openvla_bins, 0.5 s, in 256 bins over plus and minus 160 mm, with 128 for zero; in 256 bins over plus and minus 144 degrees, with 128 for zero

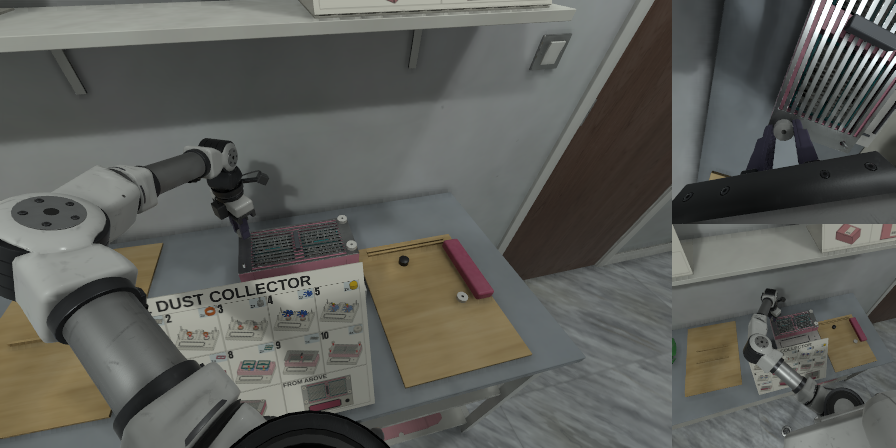R -246 18 779, 0 72 69, 73 47 -49, 25. Base. Camera 673, 0 -72 -70

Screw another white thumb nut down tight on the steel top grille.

128 132 131 128 128 128 35 128 128 128
